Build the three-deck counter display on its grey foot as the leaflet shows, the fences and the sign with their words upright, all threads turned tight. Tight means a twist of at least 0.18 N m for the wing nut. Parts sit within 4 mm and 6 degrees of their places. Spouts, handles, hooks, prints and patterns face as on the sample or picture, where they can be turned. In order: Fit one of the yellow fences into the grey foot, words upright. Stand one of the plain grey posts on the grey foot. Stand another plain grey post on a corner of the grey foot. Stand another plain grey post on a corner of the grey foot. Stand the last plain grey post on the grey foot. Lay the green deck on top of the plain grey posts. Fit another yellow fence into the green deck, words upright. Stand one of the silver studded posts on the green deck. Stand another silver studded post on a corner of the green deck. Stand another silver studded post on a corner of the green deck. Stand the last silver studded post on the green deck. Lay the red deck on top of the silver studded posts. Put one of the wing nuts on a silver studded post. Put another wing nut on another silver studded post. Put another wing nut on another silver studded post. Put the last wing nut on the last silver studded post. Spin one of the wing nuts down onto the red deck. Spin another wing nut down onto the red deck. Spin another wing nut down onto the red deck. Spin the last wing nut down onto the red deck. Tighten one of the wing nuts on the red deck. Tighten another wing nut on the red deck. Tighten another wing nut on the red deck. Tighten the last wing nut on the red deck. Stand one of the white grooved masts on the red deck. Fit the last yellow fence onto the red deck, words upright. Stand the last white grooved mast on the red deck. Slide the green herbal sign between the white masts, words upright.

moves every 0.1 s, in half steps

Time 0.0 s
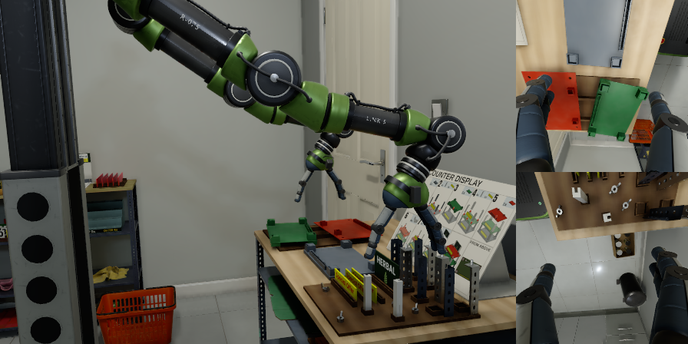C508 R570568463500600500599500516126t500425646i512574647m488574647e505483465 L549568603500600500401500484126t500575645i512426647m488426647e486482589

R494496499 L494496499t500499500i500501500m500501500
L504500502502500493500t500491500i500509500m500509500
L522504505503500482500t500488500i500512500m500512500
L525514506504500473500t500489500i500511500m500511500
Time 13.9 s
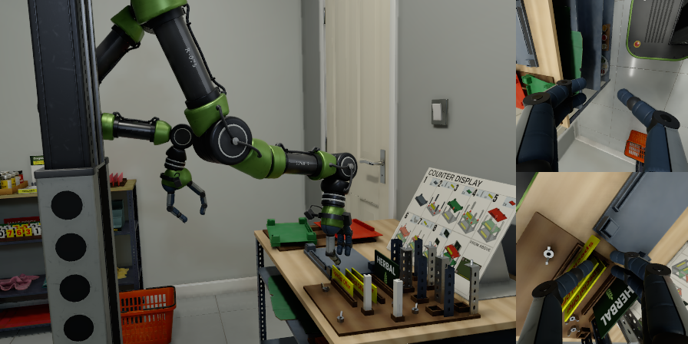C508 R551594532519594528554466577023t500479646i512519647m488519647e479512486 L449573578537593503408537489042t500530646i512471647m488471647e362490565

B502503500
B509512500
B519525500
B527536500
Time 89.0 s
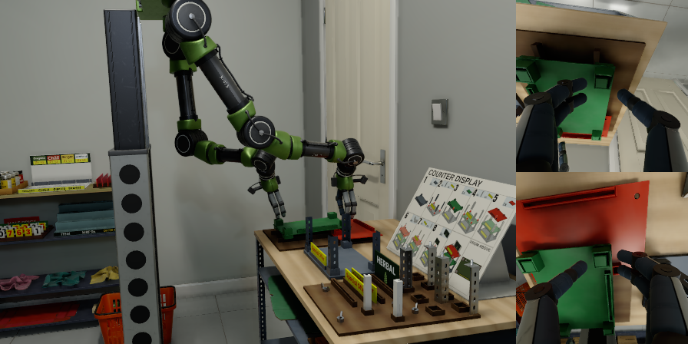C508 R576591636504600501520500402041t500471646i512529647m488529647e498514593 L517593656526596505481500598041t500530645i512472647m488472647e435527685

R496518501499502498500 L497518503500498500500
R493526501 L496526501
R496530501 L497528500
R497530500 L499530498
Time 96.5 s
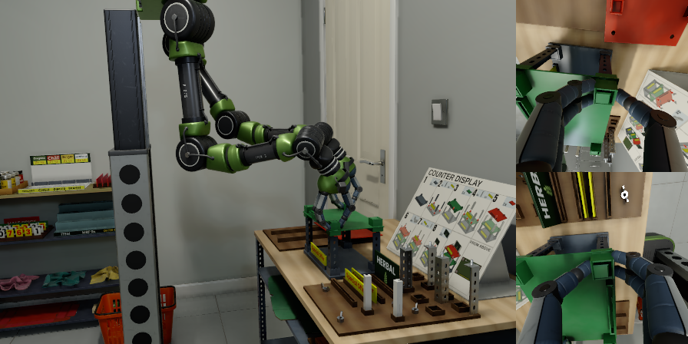C508 R549576545499600501402499482023t500481645i512521647m488520646e454527578 L569575604503598480598501519023t500524645i512484646m488484646e478510658

R497512503 L496510501
R497512503 L496512501t500481493i500517492
R497510503 L498512501
R497510503 L498512501
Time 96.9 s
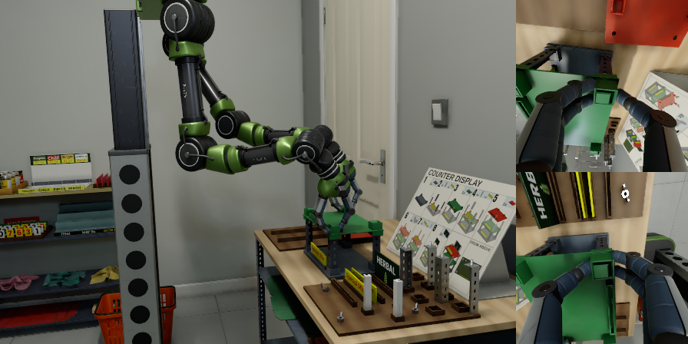C508 R549579545499600501402499481023t500480645i512521647m488520646e454527578 L569578604503598480598501519023t500524645i512485646m488484646e478510658

R497508503 L498508501
hold
hold
Rt500518493i500483494m500483493 Lt500481494i500516493m500515494
R498500501t500509497i500492498m500492497 Lt500491497i500508497m500507497
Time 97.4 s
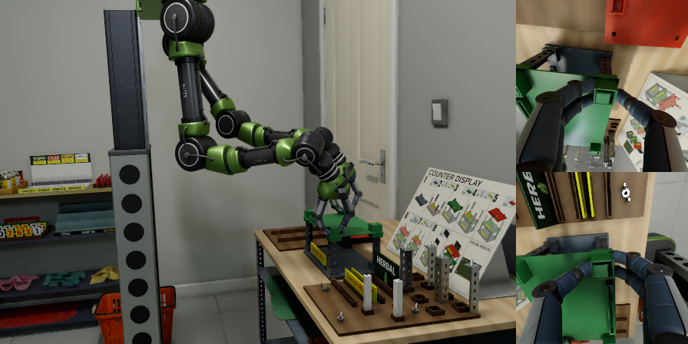C508 R549580545499600501402499482024t500480645i512521647m488521646e454527578 L569579604503598480598501519024t500525645i512484646m488484646e478509658

Rt500499500i500500501m500501500 Lt500501500i500499500m500500501
Rt500498500i500502500m500502500 Lt500502500i500498500m500498500
Rt500497500i500503500m500503500 Lt500502500i500497500m500497500
Rt500496500i500504499m500503500 L497500503t500503500i500497500m500496500
Rt500493500i500506499m500505500 Lt500506500i500491500m500490500
Rt500491501i500504500 Li500491500
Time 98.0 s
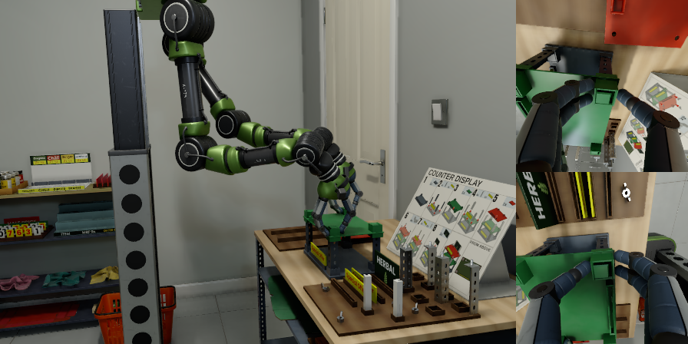C508 R549580545499600502402499482032t500477644i512525647m488525647e454527578 L569579604503598480598501519033t500529645i512480646m488479647e478509658

Rt500491501 Lt500501501i500491501
Rt500493501 Lt500498501i500493501
Rt500494501 Li500495501
Lt500498500i500495501
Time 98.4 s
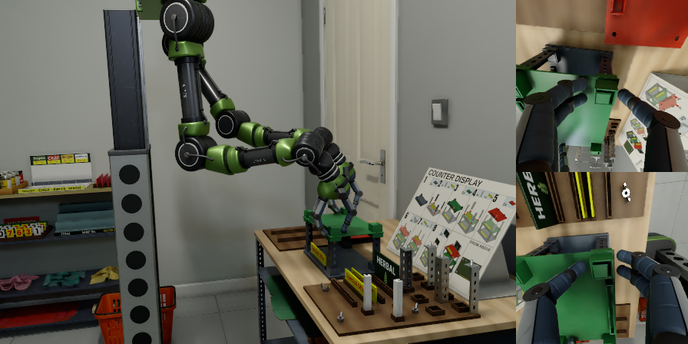C508 R549580545499600502402499482042t500469645i512528647m488528647e454527578 L569579604503598480598501519041t500530646i512472646m488472647e478509658

Li500496500
R498490501t500498501 L497488500
R498474501 L497468500
R500452500500502503500t500500501 L489448506497498503500i500501500
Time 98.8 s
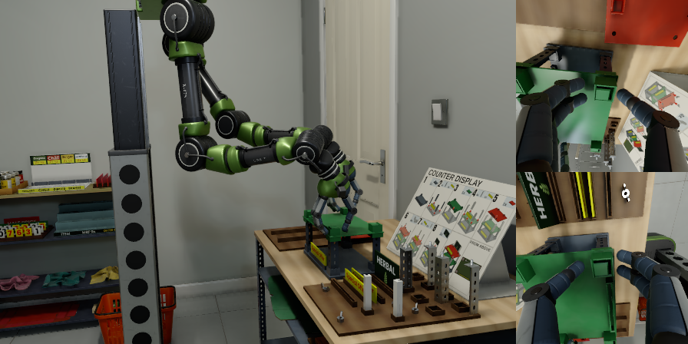C508 R549578545499600502402499482044t500467646i512528647m488528647e454527578 L569576603503598480598501519042t500529646i512469646m488472647e478510658

R501432494t500501500i500499500m500499500 L473436517493492508500i500503500
R509446470498512514500t500510500i500494500m500495500 L438444535486482514500
R523484436498524530500t500512499 L400462555478472523500
R536532407497534544500t500507499i500494500m500495500 L372486570473466530500
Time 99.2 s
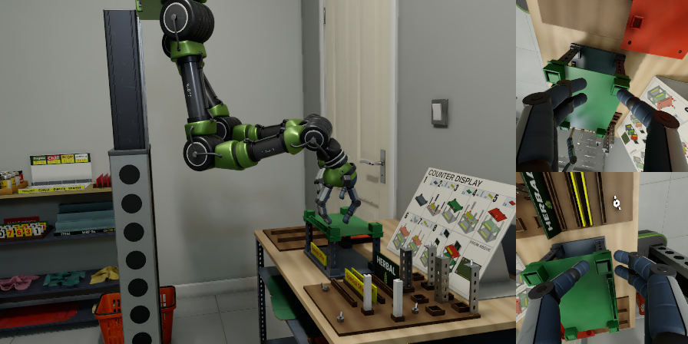C508 R551571538489599502401489490031t500476646i512523647m488524647e461527575 L558568609497596471595512529040t500529646i512471646m488472647e471515663

R540568396496536547500t500505499i500495500m500495500 L358500579471464534500
R531588411496530539500t500506498i500495499m500495499 L353508580471462534500
R520596435494522528500t500502500i500498500m500497500 L351512579474462534500
R508588465495512517500t500505499i500495499m500496499 L348512579475462533500
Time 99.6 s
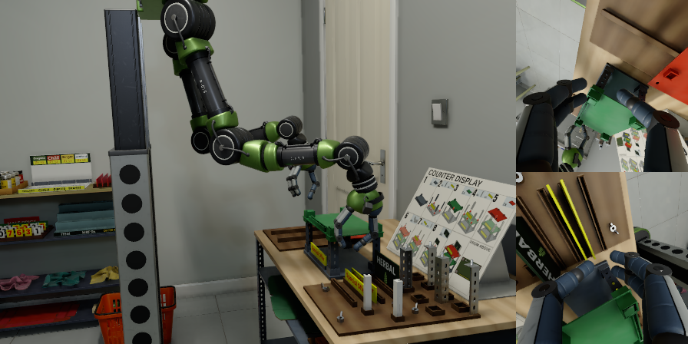C508 R556586524467594504406466507022t500480645i512519646m488519646e480522564 L534569622488588454582534545040t500529646i512472646m488472647e452524677

R500570487t500499501i500499500m500500501 L346512580476462534500
R497546500i500501500 L346512580478460536500
R497524503 L348514579480460536500
L350514575485458538500
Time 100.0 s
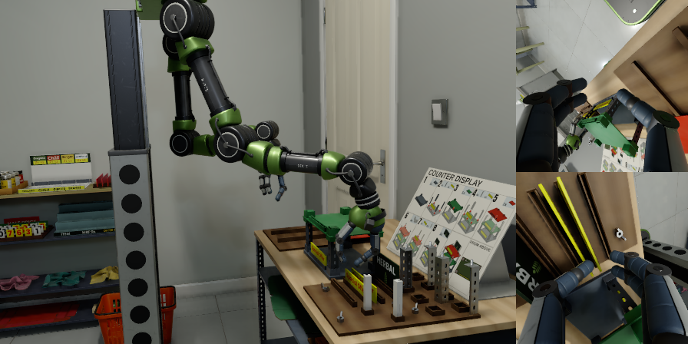C508 R556594523465594504407465508022t500480645i512519646m488520647e484520562 L509571635484579440562555556040t500529646i512472646m488472647e430527688

L348512573487458538500
L349510571490458539500
L347510572492456538500
L348508569496454539500
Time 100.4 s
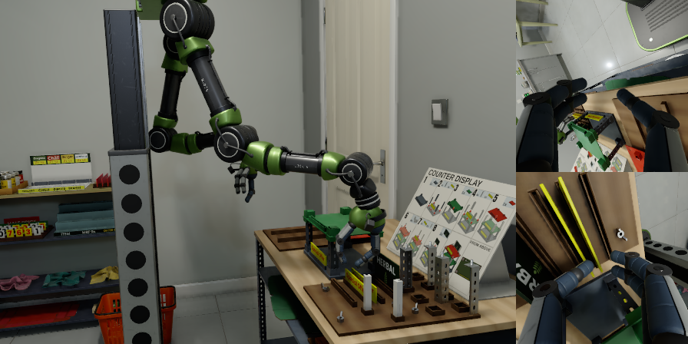C508 R556594523465594503407465508023t500480645i512520646m488520647e484520562 L483573647484571432532569565040t500529646i512472646m488472647e406523694

L345508566499454540500
L344506562503452542500
L343506560505450542500
L348504553513450541500
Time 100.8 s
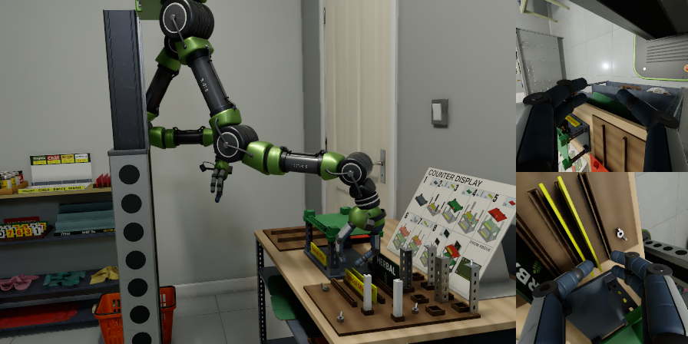C508 R556594523465594503407465508023t500480645i512520646m488520647e484520562 L461574657487569428500572569040t500529646i512472646m488472647e382513691

L354502548516452539500
L375500536516460533500
L403500527514468527500
L439500516511480517500
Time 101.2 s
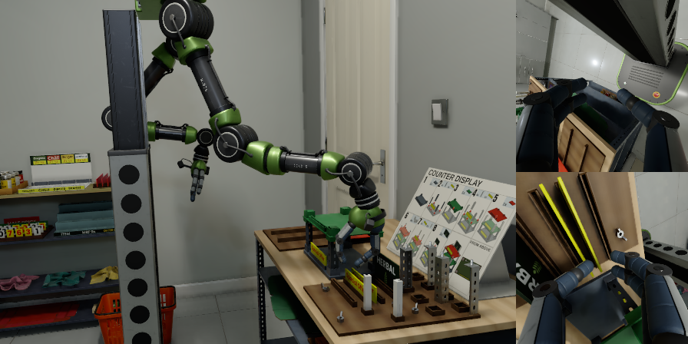C508 R556594523465594503407465508023t500480645i512520646m488520647e484520562 L437574664491573432466562571040t500529646i512472646m488472647e367501680

L469500509
L488500504503498503500
R498498501
hold
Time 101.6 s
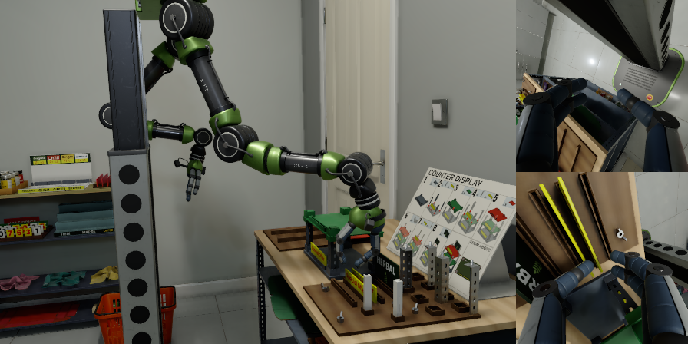C508 R556594523465594503407465508023t500480645i512520646m488520647e484520562 L435574665491574433463559571040t500529646i512472646m488472647e365498678

hold
L498500501
hold
R500504500
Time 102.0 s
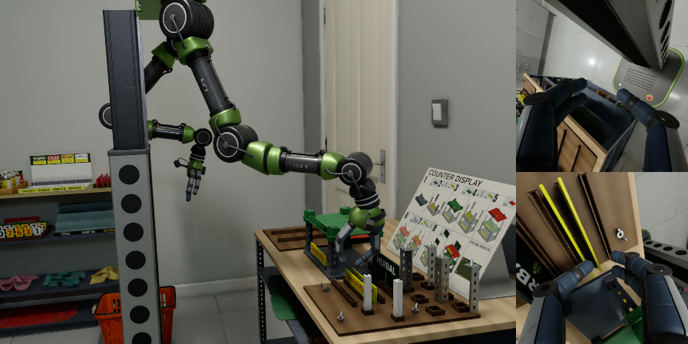C508 R556594523465594503407465508023t500480645i512520646m488520647e484520562 L435574665491574433463559571040t500529646i512472646m488472647e365498678

R500514500499500498500
R500518500
R500514500
R500508500
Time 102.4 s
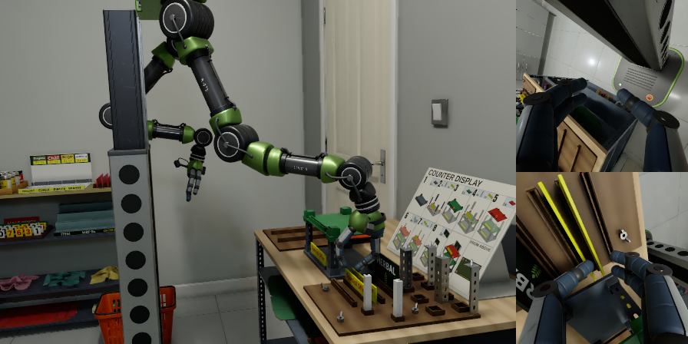C508 R556597523466594503406466508023t500480645i512520646m488520647e484520562 L435574665491574433463559571040t500529646i512472646m488472647e365498678

R498504501
R498502501
hold
R498500501
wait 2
Rt500499500
hold
R498500501
hold
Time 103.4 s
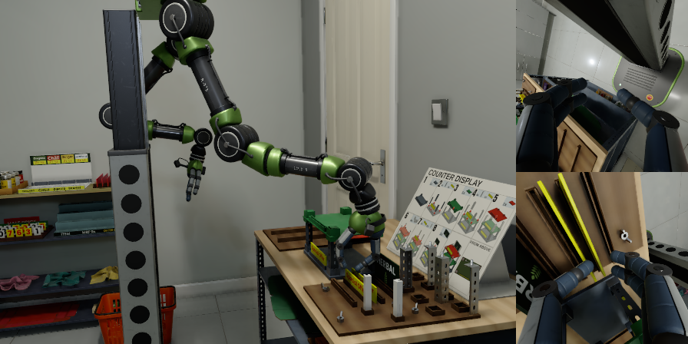C508 R556597523466594503406466508023t500480645i512520646m488520647e484520562 L435574665491574433463559571040t500529646i512472646m488472647e365498678

hold
R498500501
hold
Rt500498501
hold
R498502504
R496502514
R493502523
R491500533
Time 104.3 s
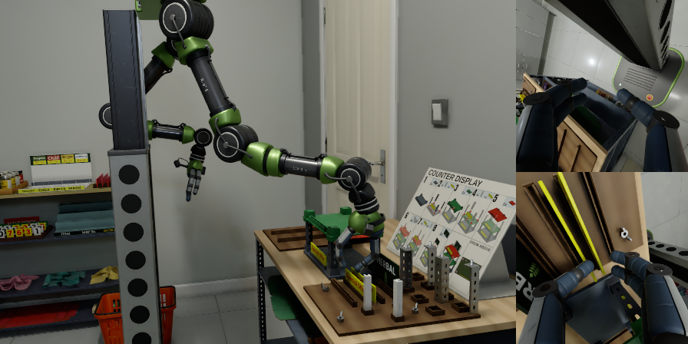C508 R556597524466594503406466508022t500480645i512520646m488520647e484520563 L435574665491574433463559571040t500529646i512472646m488472647e365498678

R490500536
R489502537t500497501
R491502533
R493502523
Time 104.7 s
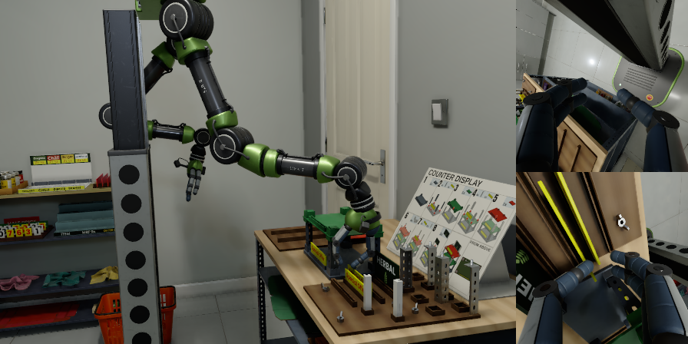C508 R555597530466594503406466509023t500480646i512520646m488520647e481522565 L435574665491574433463559571040t500529646i512472646m488472647e365498678

hold
R497502505
hold
hold
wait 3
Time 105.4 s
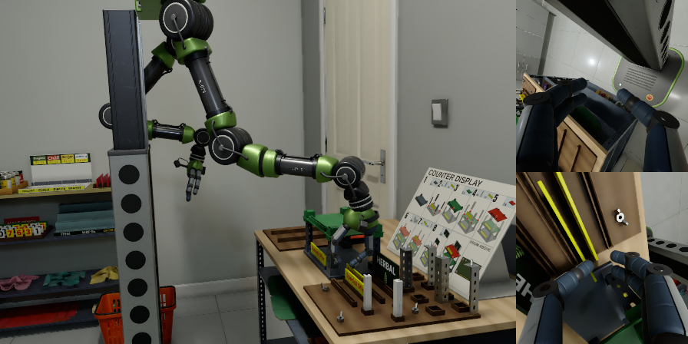C508 R555597531466594503406466509023t500480646i512520646m488520647e480522566 L435574665491574433463559571040t500529646i512472646m488472647e365498678

R498492501
R498486501
R498480501t500497500
R498478501t500501499
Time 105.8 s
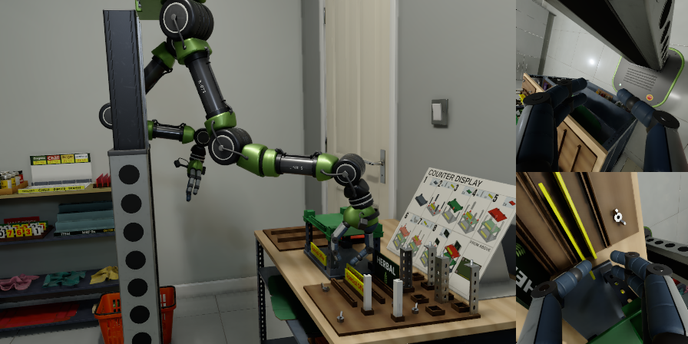C508 R555595531466594503406466508026t500477646i512520646m488520647e480522566 L435574665491574433463559571040t500529646i512472646m488472647e365498678

R498482501
hold
hold
Rt500501500
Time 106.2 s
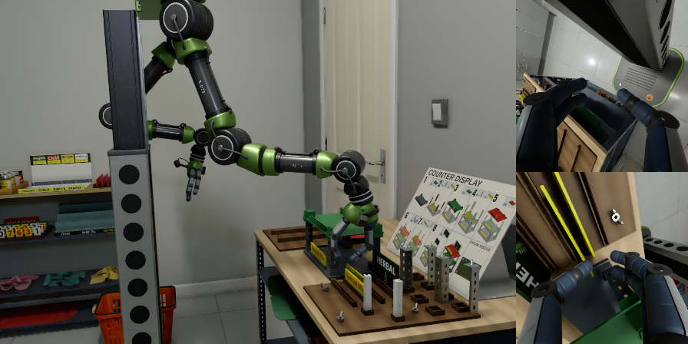C508 R555594531466594503406466508024t500479645i512520646m488520647e479522566 L435574665491574433463559571040t500529646i512472646m488472647e365498678

hold
hold
hold
hold
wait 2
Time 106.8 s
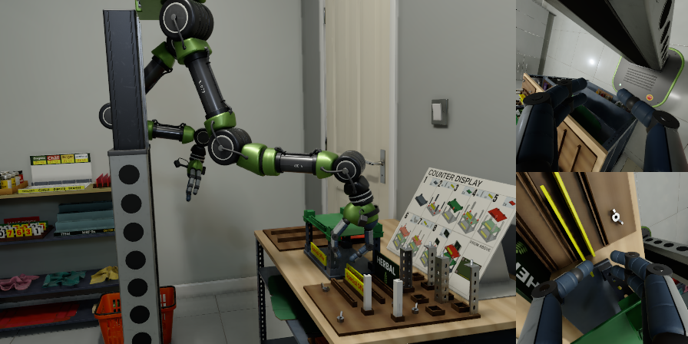C508 R555594531466594503406466508023t500479645i512520646m488520647e479522566 L435574665491574433463559571040t500529646i512472646m488472647e365498678

hold
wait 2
R502496483501496494500t500503500i500497500m500495499
R504490463502490490500t500503499i500498499m500496498
R509480431503484482500t500512496i500491497m500490496
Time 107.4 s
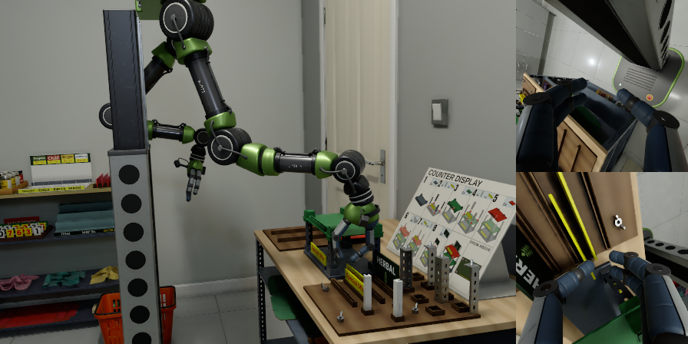C508 R555593528469595503405469505018t500482645i512518646m488516646e479522566 L435574665491574433463559571040t500529646i512472646m488472647e365498678

R513470407504478476500t500502500i500498500m500498500
R515462385502472468500t500509497i500493498m500493498
R516462377501470463500t500497502i500501502m500503502
R513492392499474467500t500503500i500498500m500498500
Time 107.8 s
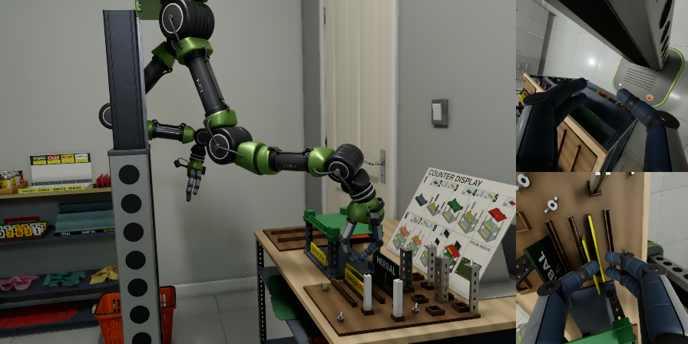C508 R558588509486599501401487490008t500488644i512513646m488512645e480521559 L435574665491574433463559571040t500529646i512472646m488472647e365498678

R512526419497480474500t500495503i500502502m500504502
R506550454499488486500
R502550480t500497501i500502501
R499534496
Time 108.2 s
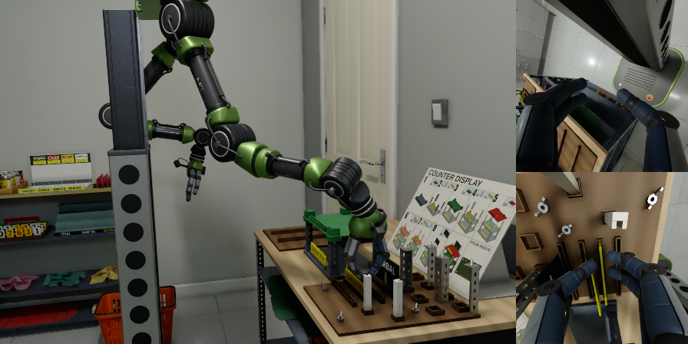C508 R560595501495600500402495483013t500484646i512515647m488515647e482518553 L435574665491574433463559571040t500529646i512472646m488472647e365498678

R498516501499500498500
hold
hold
hold
hold
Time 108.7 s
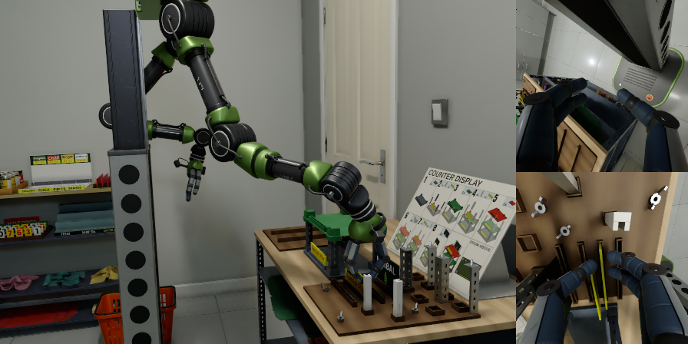C508 R560596501495600499402495483014t500484645i512515647m488515647e482518553 L435574665491574433463559571040t500529646i512472646m488472647e365498678

hold
R500508503
R500516503500500503500
R500526503
R498528501t500504500i500495500m500496500
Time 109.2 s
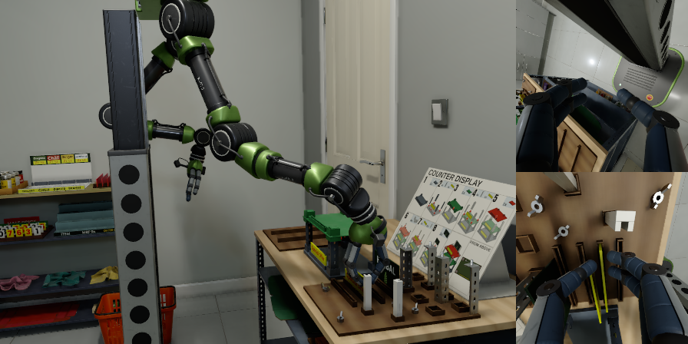C508 R560599501494600499402494483014t500484645i512515647m488515647e483518552 L435574665491574433463559571040t500529646i512472646m488472647e365498678

R498530501t500505500i500494500m500495500
R498528501m500495500
R498520501t500505500i500494500m500495500
Rt500505500i500494500m500495500
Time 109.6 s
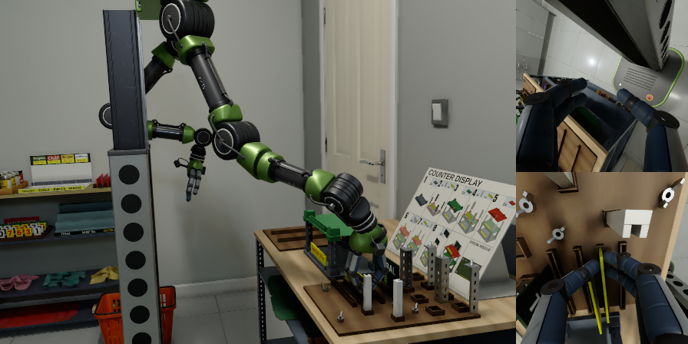C508 R560604501494600499402494483003t500489645i512509647m488510647e484517551 L435574665491574433463559571040t500529646i512472646m488472647e365498678

Rt500505500m500495500
Rt500502499i500497498m500498499
Rt500505497i500495497m500496498
R498500501t500509495i500492496m500493496
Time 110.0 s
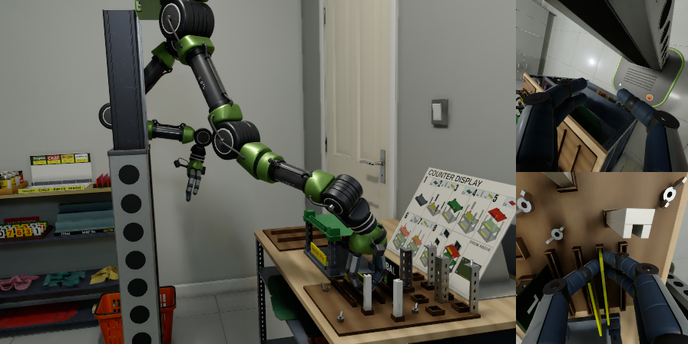C508 R560604501494600499402494483000t500491645i512508647m488508647e484517551 L435574665491574433463559571040t500529646i512472646m488472647e365498678

Rt500510495
Ri500491497m500493497
Ri500491496
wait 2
R501496502
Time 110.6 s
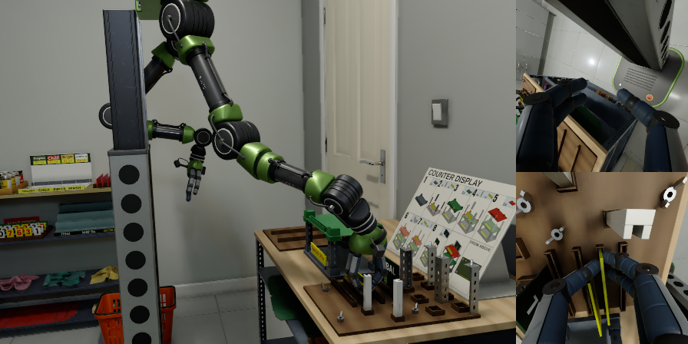C508 R560604501494600499402494483000t500491645i512508647m488508646e484517551 L435574665491574433463559571040t500529646i512472646m488472647e365498678

hold
hold
hold
R498480501
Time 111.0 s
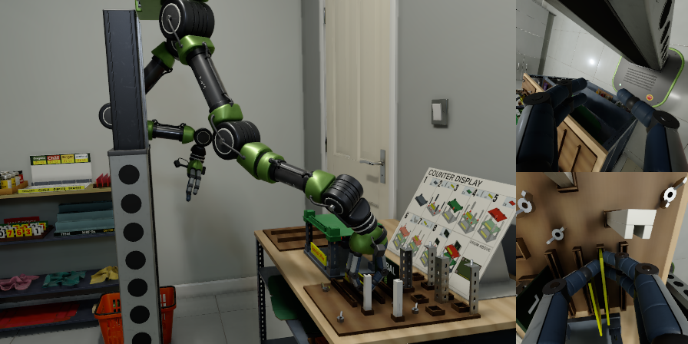C508 R560604501494600499402494483000t500492645i512508647m488508646e485517551 L435574665491574433463559571040t500529646i512472646m488472647e365498678

R498460501
R498438501
R497426503500498500500
R490410510500486500500
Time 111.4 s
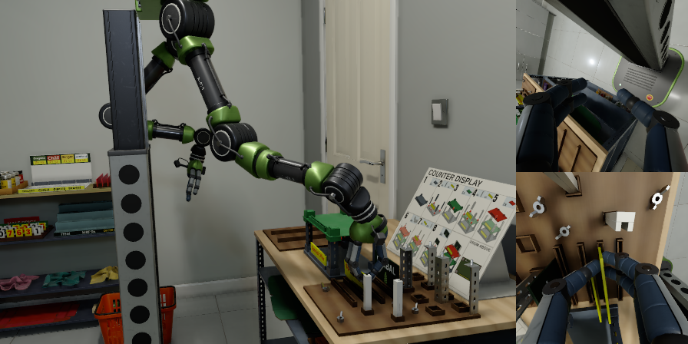C508 R560596501494600499402494483000t500491645i512507647m488508647e482518553 L435574665491574433463559571040t500529646i512472646m488472647e365498678

R482398525498470501500
R467392552496450501500
R456394582497438503500
R451404609500446503500
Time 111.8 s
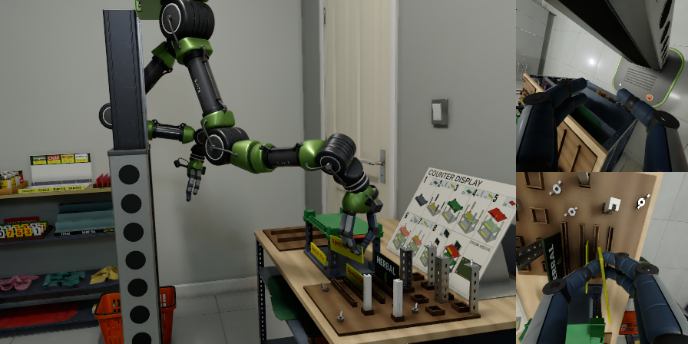C508 R556579508495600496408493460000t500491645i512507647m488508647e476522559 L435574665491574433463559571040t500529646i512472646m488472647e365498678

R455414626503466503500
R462426638504492502500
R467436644504514502500
R471448649504534502500
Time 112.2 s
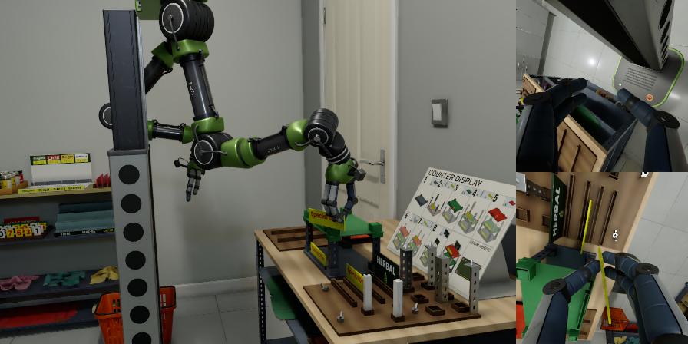C508 R549565530494600496414493450000t500491645i512507647m488508647e467525569 L435574665491574433463559571040t500529646i512472646m488472647e365498678

R473462648503546500500
R475486638502550499500
R479512620502546496500
R484534579502532496500
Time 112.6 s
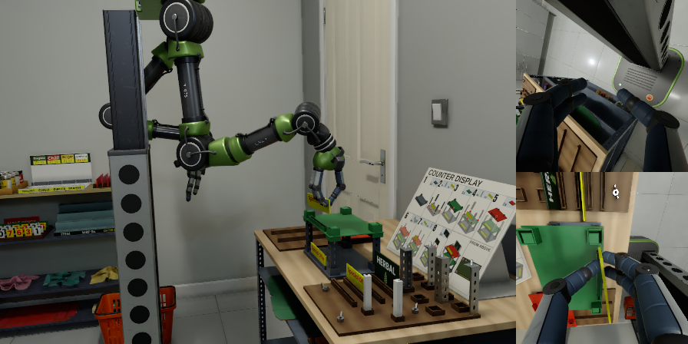C508 R545561553494600498403493475000t500491645i512507647m488508647e454527578 L435574665491574433463559571040t500529646i512472646m488472647e365498678

R491544540
R497534513
R500520503
hold
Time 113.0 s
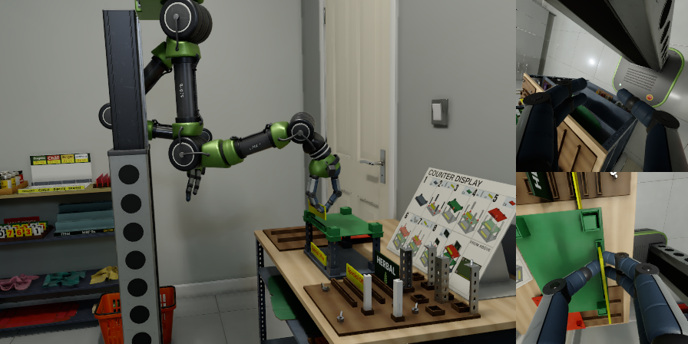C508 R544567558495600499402495482000t500491645i512507647m488508647e449527580 L435574665491574433463559571040t500529646i512472646m488472647e365498678

hold
hold
hold
R500504500500502503500
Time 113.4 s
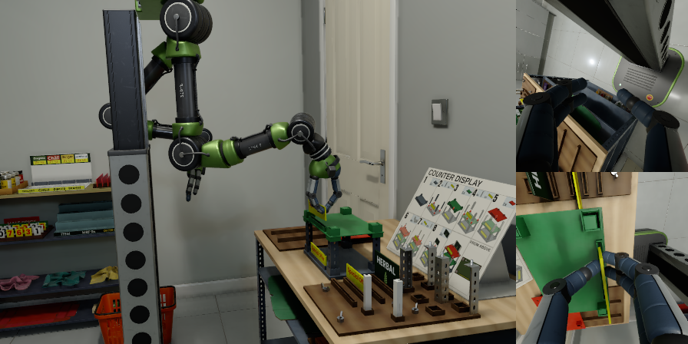C508 R544568558495600499402495482000t500491645i512507647m488508647e449527580 L435574665491574433463559571040t500529646i512472646m488472647e365498678

R502508499501504504500
R502512499499504506500
R502514499499504506500
R502514499499504506500
